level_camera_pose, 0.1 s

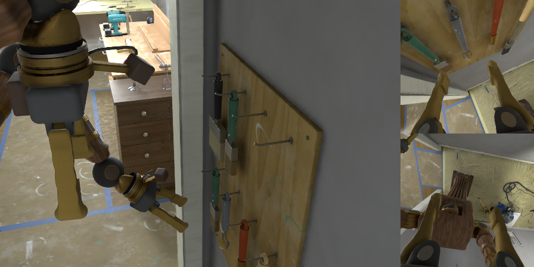R -139 265 373, 0 100 0, 17 0 -99, 100. L -48 669 783, 78 62 4, 5 0 -100, 80. Camera 1846, 0 49 87, 100 0 0
R465566343500600500517500401100 L488667446578562504505500400080

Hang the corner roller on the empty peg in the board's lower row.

done
